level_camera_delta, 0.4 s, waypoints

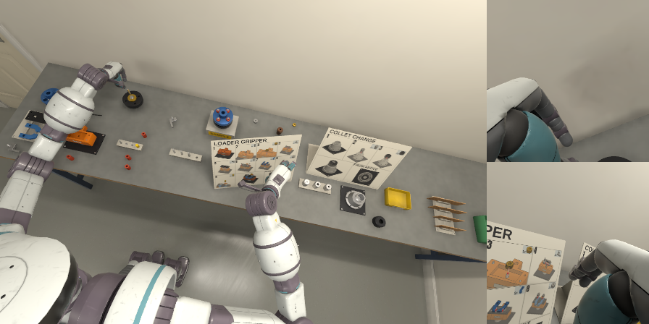R 254 923 291, 23 94 26, 63 -35 69, 119, tips 21 -14 152, 30 130 154, 6 130 155. L -515 1027 810, 0 99 14, 0 14 -99, 8, tips 22 -38 153, 23 -78 155, 8 -54 93. Base. Camera 1169, 10 93 35, 99 -11 0

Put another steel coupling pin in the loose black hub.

R500500500t500500500i500500500m500500500 L601493400520525499504t500503500i500497500m500500500 B500500500
